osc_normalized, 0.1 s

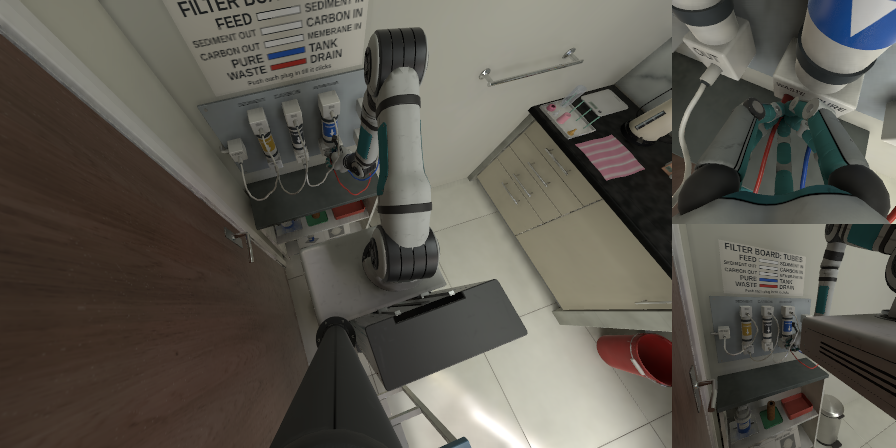R 616 -13 182, 75 28 -60, -21 -76 -61, 6, tips 0 -9 146, 10 -3 146, 4 8 145, -9 12 147, -14 -5 147. Base. Camera -7 169 1013, 34 -11 -93, -31 -95 0

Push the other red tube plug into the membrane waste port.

[0.010, 0.002, 0.002, 0.000, 0.000, 0.000, 1.00, 0.000, 0.000, 0.000, 0.000, 0.000, 0.000, 0.000, 0.000, 0.000, 0.000, 0.000, 0.000, 0.008, 0.006, -0.005, 0.000, 0.000, 0.000]
